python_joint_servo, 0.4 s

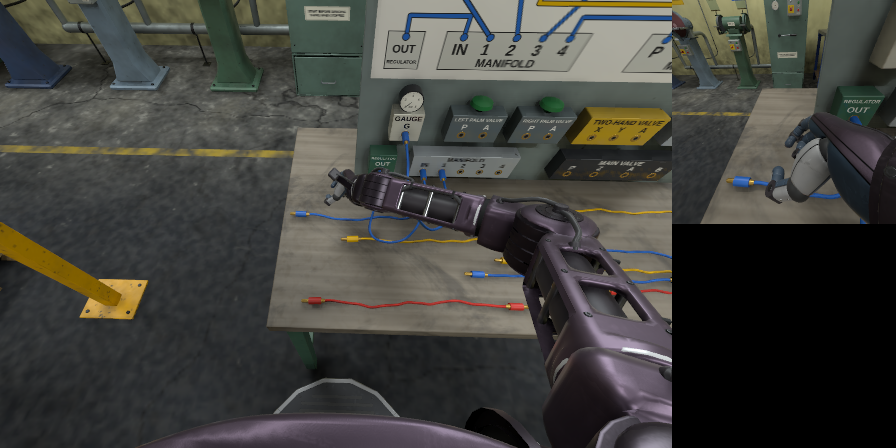R joints 62 26 -90 83 28 -38 113, 583 31 895, 8 65 -76, 96 -25 -12, 17, tips 14 19 90, 14 61 91, 6 37 63, -8 34 56, -18 33 51. Torso joints 738. Base. Head 2 56. Camera 122 0 1447, 56 2 -83, 3 -100 0
arm.servo_j([1.080, 0.451, -1.573, 1.448, 0.494, -0.662, 1.977])
arm.gripper.move(0.017)
arm.move_thumb(0.014, 0.019, 0.090)
arm.move_index(0.014, 0.061, 0.091)
arm.move_middle(0.006, 0.037, 0.063)
arm.move_ring(-0.008, 0.034, 0.056)
arm.move_little(-0.018, 0.033, 0.051)
torso.move(0.738)
base.move(0.000, 0.000, 0.000)
head.move(0.027, 0.978)

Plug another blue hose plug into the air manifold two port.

arm.servo_j([1.016, 0.312, -1.627, 1.221, 0.362, -0.482, 1.838])
arm.gripper.move(0.018)
arm.move_thumb(0.014, 0.018, 0.090)
arm.move_ring(-0.008, 0.034, 0.055)
